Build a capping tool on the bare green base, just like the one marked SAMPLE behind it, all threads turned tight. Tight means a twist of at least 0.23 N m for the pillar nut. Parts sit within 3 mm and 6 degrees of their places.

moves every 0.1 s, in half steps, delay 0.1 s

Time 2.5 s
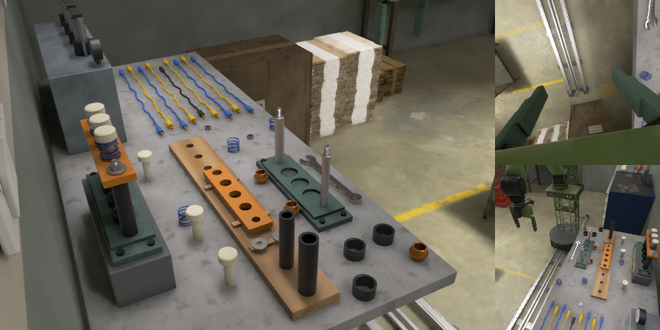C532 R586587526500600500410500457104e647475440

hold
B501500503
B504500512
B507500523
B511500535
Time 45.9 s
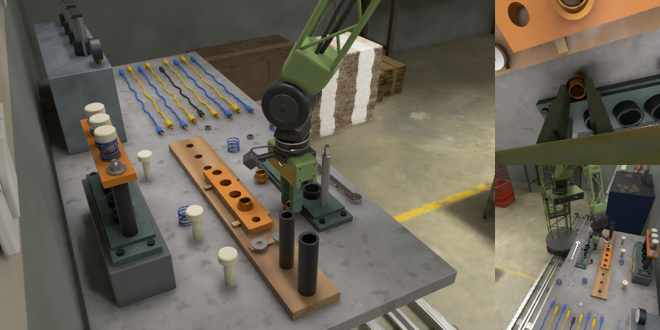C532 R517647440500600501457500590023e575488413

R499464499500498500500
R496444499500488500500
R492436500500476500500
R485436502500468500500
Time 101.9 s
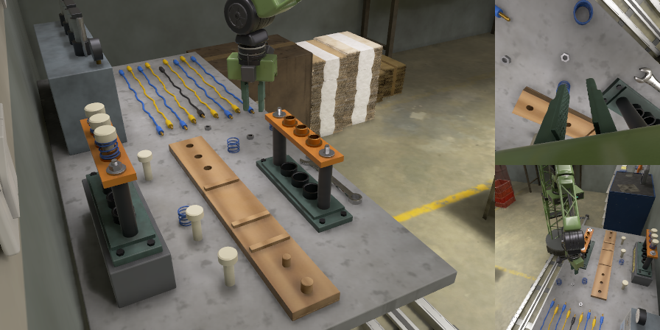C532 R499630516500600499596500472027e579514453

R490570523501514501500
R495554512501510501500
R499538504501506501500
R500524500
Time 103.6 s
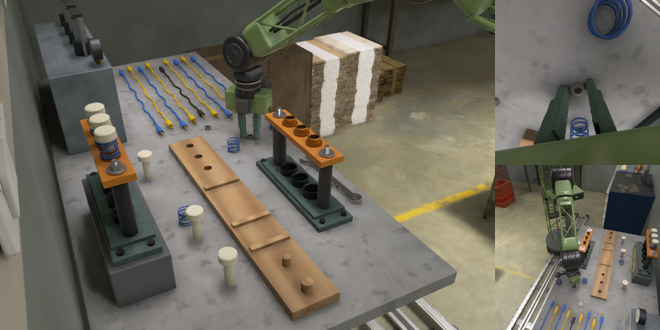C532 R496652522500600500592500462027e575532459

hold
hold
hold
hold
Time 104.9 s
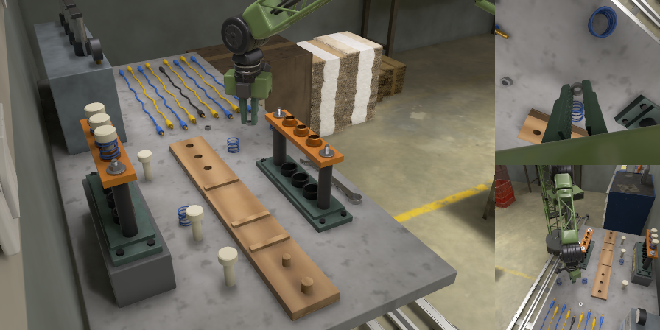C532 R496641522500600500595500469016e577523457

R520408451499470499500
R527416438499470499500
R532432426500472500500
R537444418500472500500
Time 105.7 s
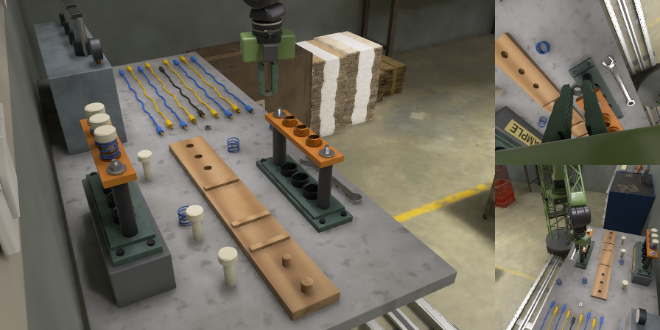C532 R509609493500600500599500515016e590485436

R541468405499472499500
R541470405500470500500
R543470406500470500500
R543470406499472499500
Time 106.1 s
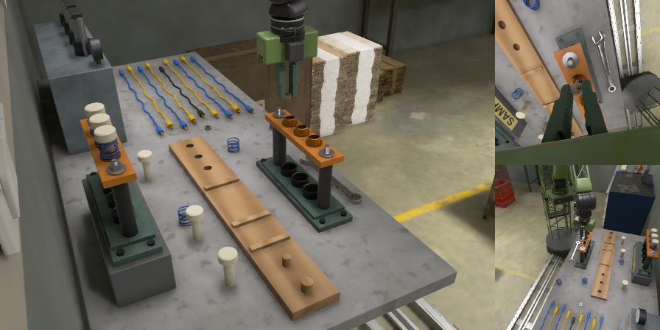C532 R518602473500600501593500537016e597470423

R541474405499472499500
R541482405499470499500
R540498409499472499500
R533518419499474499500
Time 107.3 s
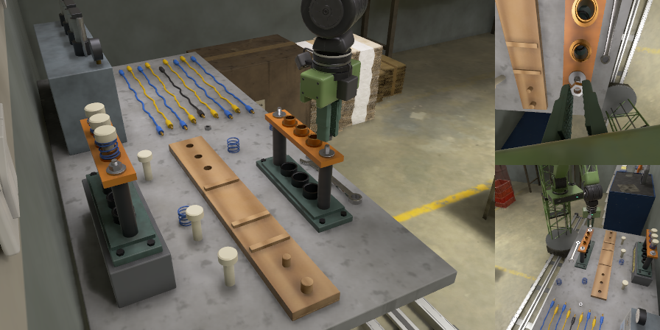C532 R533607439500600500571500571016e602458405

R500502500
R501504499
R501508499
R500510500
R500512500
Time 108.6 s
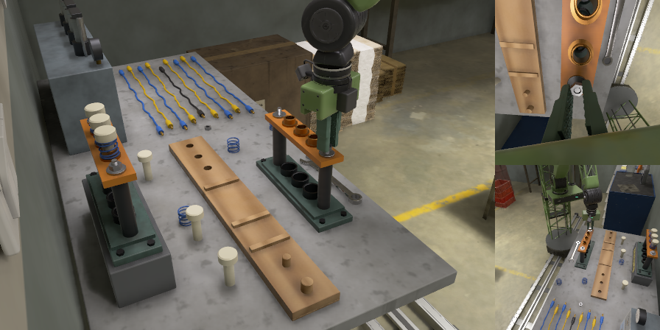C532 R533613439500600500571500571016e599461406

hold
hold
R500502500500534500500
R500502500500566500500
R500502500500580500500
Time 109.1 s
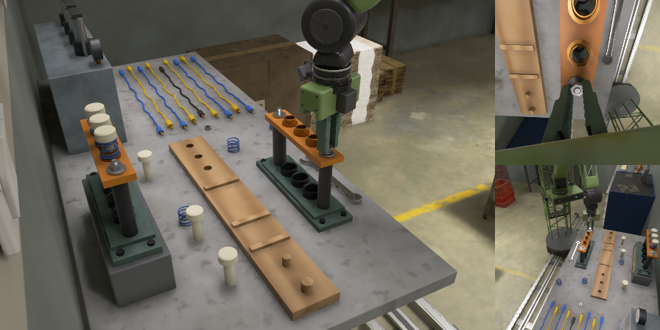C532 R533613439500600500577500564016e599461407

R500502500500582500500
R500502500500582500500
R500502500500580500500
R500502500500580500500
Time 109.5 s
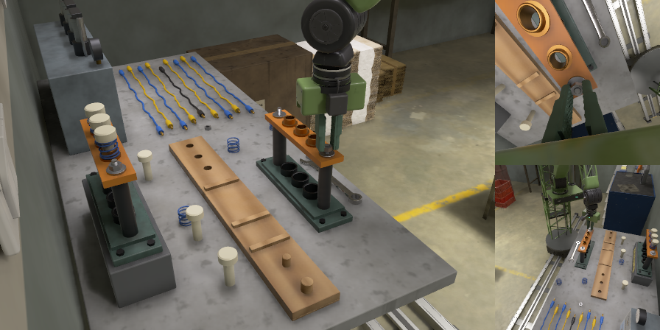C532 R533613439500600500599500517016e599461407

R500502500500582500500
R500500500500582500500
R500500500500582500500
R500500500500580500500
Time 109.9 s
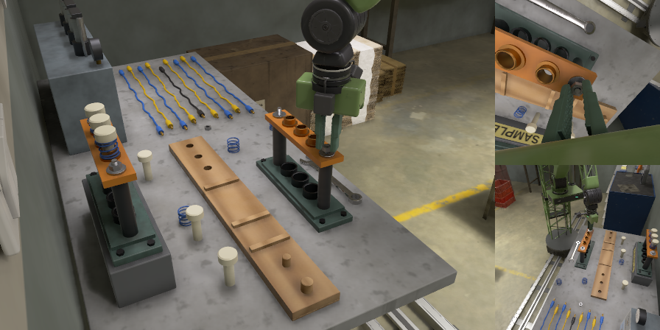C532 R533613439500600500587500451016e599461407

R500500500500580500500
R500500500500580500500
R500500500500580500500
R500500500500580500500
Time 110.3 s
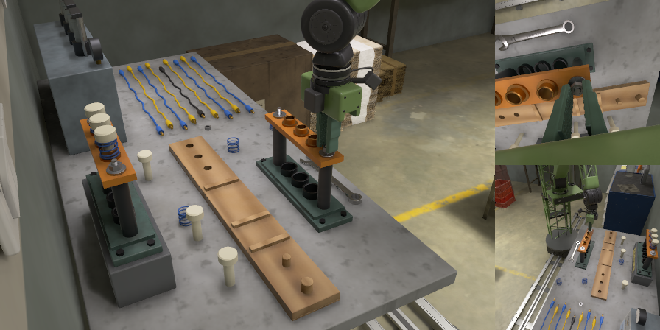C532 R533613439500600500543500410016e599461407

R500500500500582500500
R500500500500582500500
R500500500500580500500
R500500500500580500500
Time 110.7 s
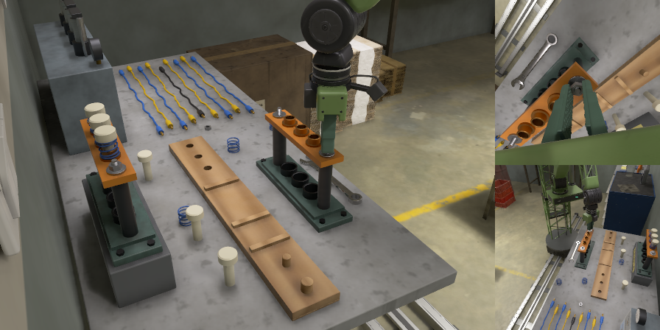C532 R533613439500600500484500401016e599461407

R500500500500580500500
R500500500500580500500
R500500500500580500500
R500500500500580500500
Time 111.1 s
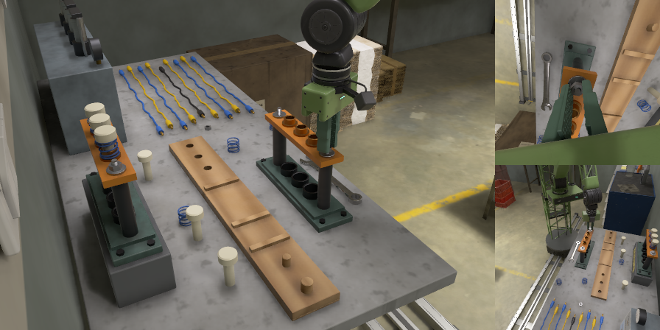C532 R533614439500600500431500428016e599461407

R500500500500582500500
R500500500500582500500
R500500500500580500500
R500500500500580500500
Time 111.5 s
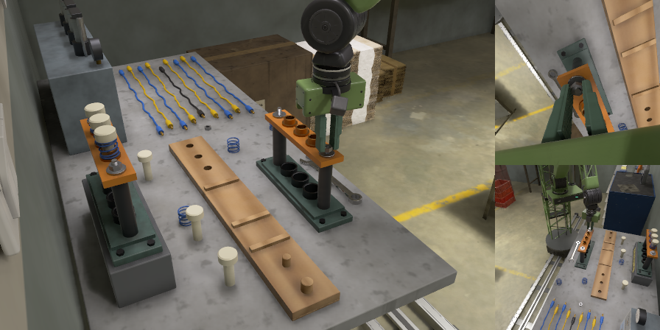C532 R533614439500600500402500480016e599461407

R500500500500580500500
R500500500500580500500
R500500500500580500500
R500500500500582500500
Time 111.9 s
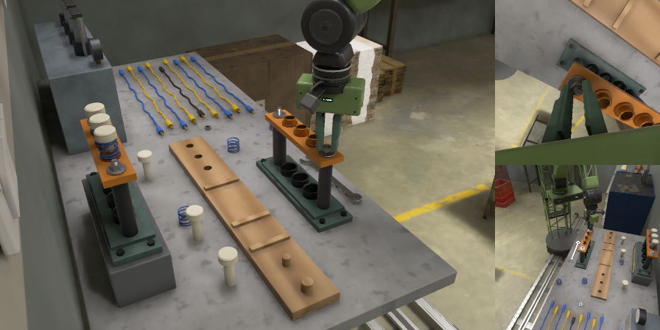C532 R533614439500600500408500539016e599461407

R500500500500582500500
R500500500500580500500
R500500500500580500500
R500500500500580500500
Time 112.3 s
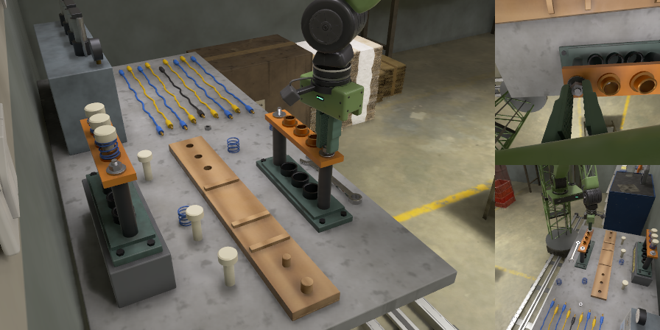C532 R533614439500600500447500585016e599461407

R500500500500580500500
R500498500500580500510
R500498500500560500507
R500498500500528500500
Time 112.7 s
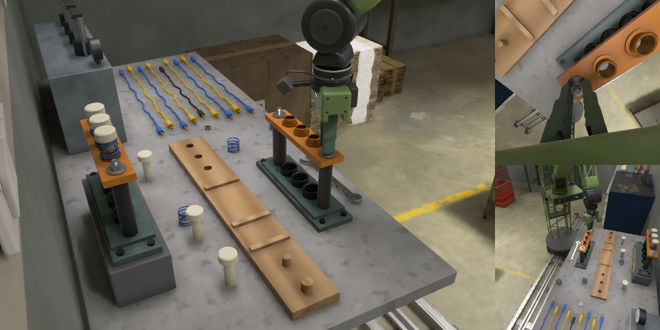C532 R533614439500600500505500600016e599461407

hold
hold
R500502500500478500500
R500500500500446500500
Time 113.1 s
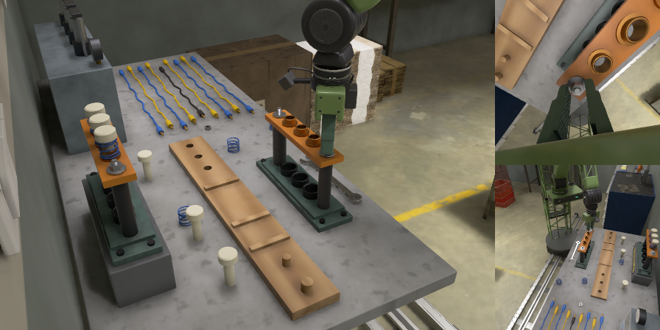C532 R533613439500600500517500599023e599461407

R500500500500426500500
R500500500500420500500
R500500500500420500500
R500500500500420500500
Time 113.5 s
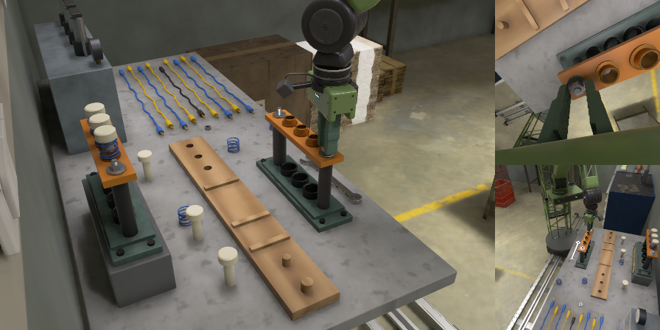C532 R533613439500600500469500595023e599461407

R500500500500418500500
R500500500500418500500
R500500500500420500500
R500500500500420500500
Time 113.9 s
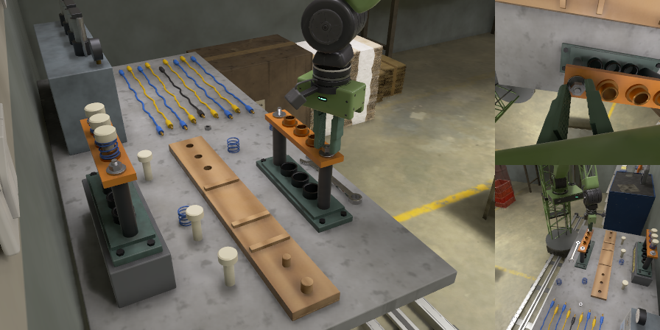C532 R533614439500600500420500560023e599461407

R500500500500420500500
R500500500500420500500
R500500500500420500500
R500500500500418500500
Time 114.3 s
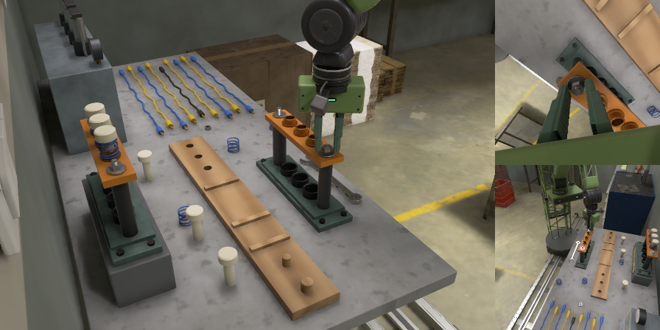C532 R533613439500600500401500512023e599461407

R500500500500418500500
R500500500500420500500
R500500500500420500500
R500500500500420500500
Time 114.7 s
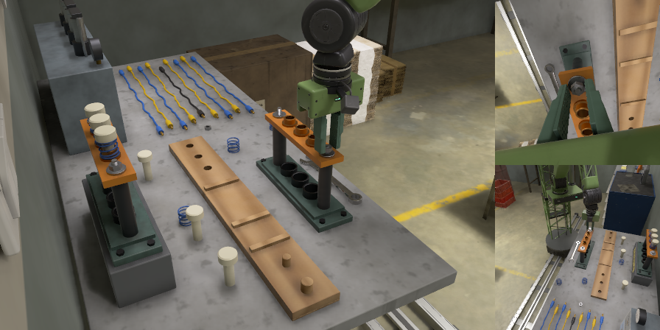C532 R533613439500600500416500446023e599461407

R500500500500420500500
R500500500500420500500
R500500500500420500500
R500500500500418500500
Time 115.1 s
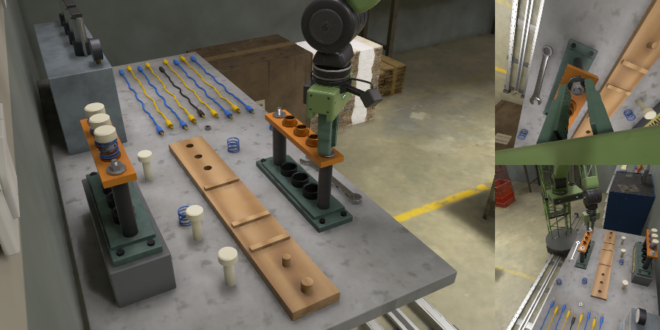C532 R533614439500600500461500408023e599461407

R500500500500418500500
R500500500500420500500
R500500500500420500500
R500500500500420500500
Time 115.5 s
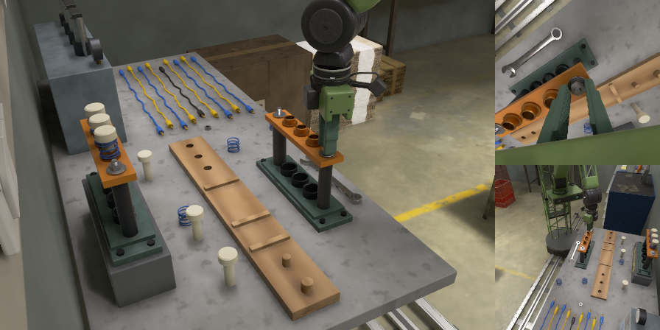C532 R533613439500600500521500402023e599461407

R500500500500420500500
R500500500500420500500
R500500500500418500500
R500500500500418500500
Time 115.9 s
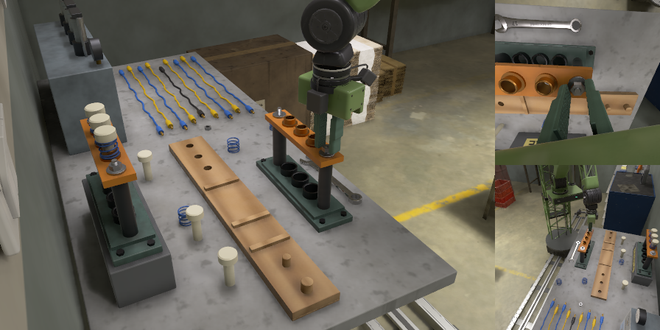C532 R533614439500600500573500431023e599461407

R500500500500420500500
R500500500500420500500
R500500500501420501500
R500500500501420501500
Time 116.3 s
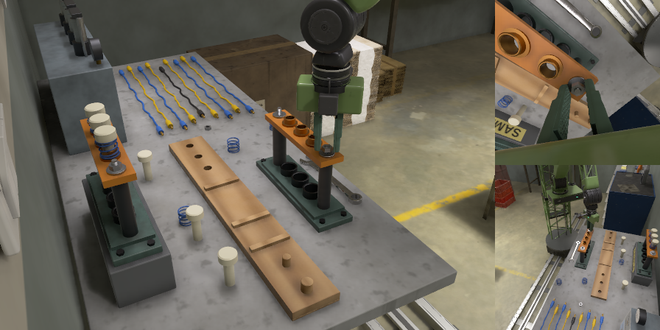C532 R533614439500600500599500486023e599461407

R500500500500426500500
R500500500500456500500
R500500500500486500500
hold
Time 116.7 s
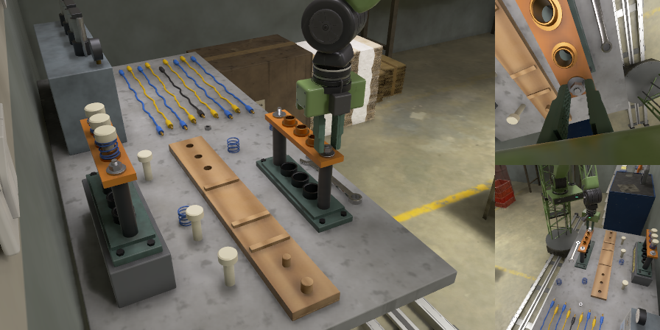C532 R533613439500600500594500534023e599461407

R500500500500500500477
hold
hold
hold
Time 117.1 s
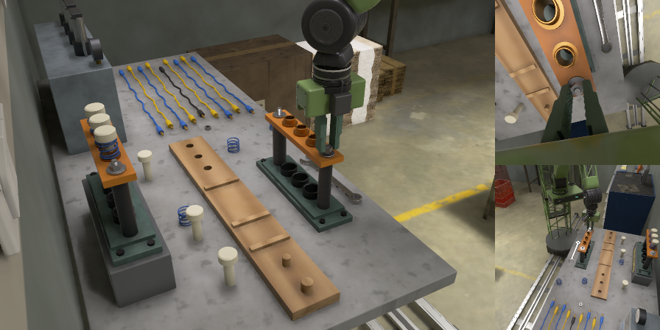C532 R533614439500600500594500535017e599461407

hold
R500500500
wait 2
R500500500500534500500
R500500500500568500500
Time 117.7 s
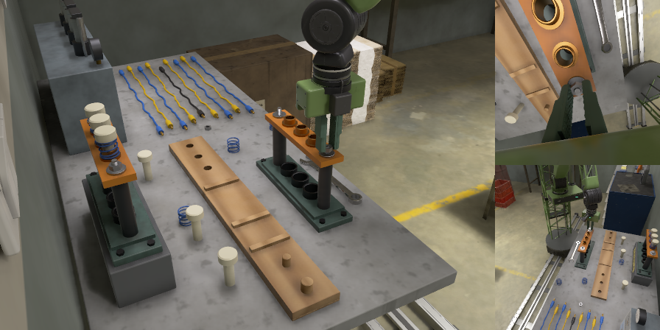C532 R533614439500600500594500535016e599461407

R500500500500580500500
R500500500500580500500
R500500500500580500500
R500500500500582500500
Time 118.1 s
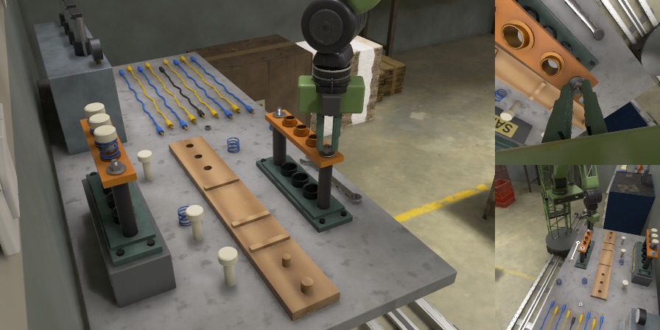C532 R533614439500600500598500481016e599461407

R500500500500582500500
R500500500500580500500
R500500500500580500500
R500500500500580500500
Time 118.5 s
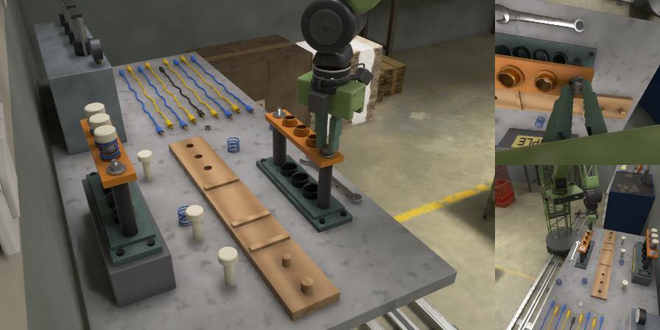C532 R533614439500600500569500428016e599461407

R500500500500582500500
R500500500500582500500
R500500500500580500500
R500500500500580500500
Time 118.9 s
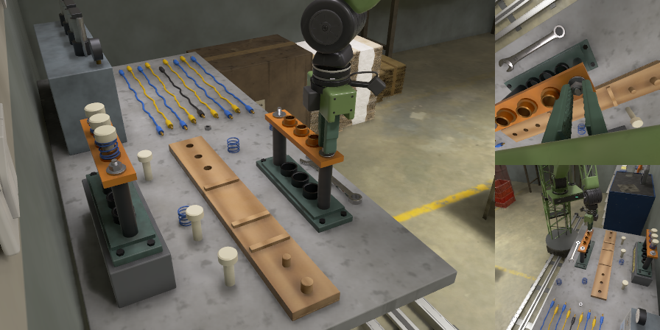C532 R533614439500600500516500401016e599461407

R500500500500580500500
R500500500500580500500
R500500500500582500500
R500500500500582500500
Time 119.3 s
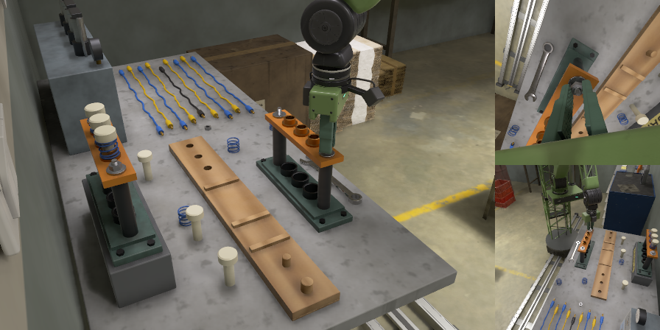C532 R533614439500600500457500410016e599461407

R500500500500580500500
R500498500500580500500
R500498500500580500500
R500498500500582500500
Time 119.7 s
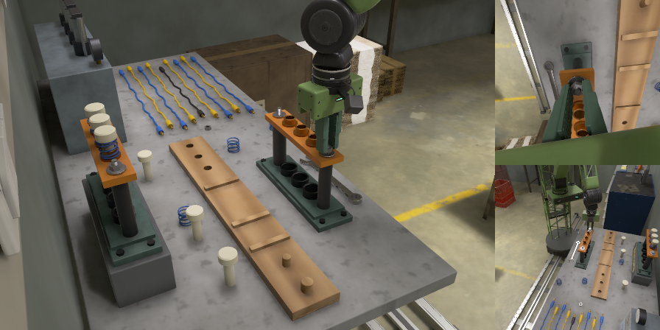C532 R533614439500600500413500451016e599461407

R500498500500582500500
R500498500500580500500
R500498500500580500500
R500498500500580500500
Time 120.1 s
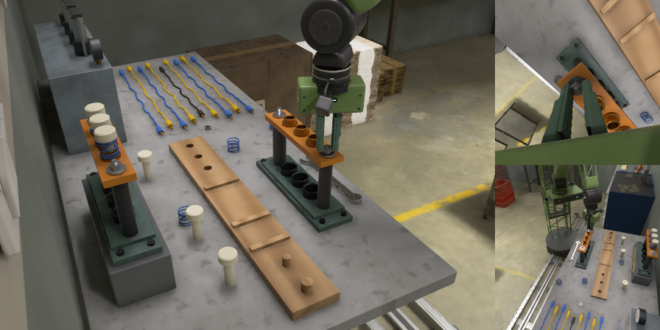C532 R533614439500600500400500509016e599461407

R500498500500580500500
R500498500500582500500
R500498500500582500500
R500498500500580500500
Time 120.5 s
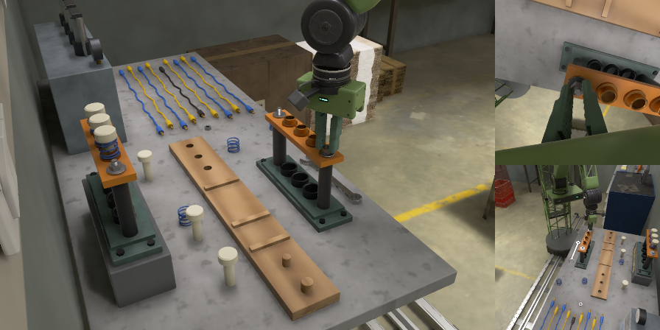C532 R533614439500600500424500565016e599461407

R500498500500580500500
R500498500500580500500
R500498500500580500500
R500498500500582500500
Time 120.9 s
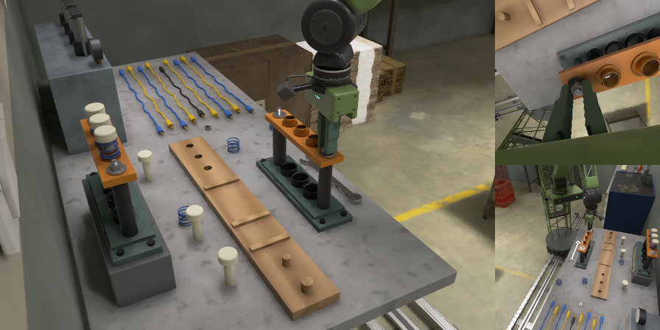C532 R533614439500600500474500596016e599461407

R500498500500564500510
R500498500500530500507
hold
hold
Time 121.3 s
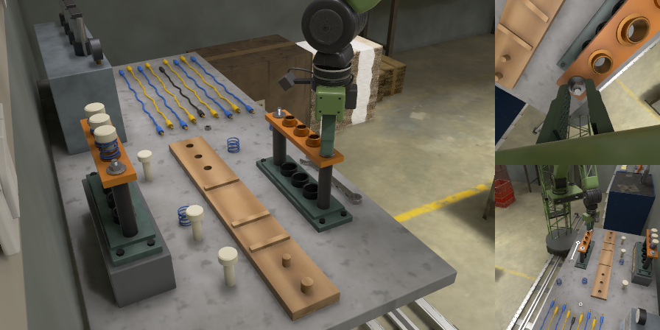C532 R533614439500600500517500599024e599461407

R500500500500482500500
R500500500500450500500
R500500500500426500500
R500500500500420500500
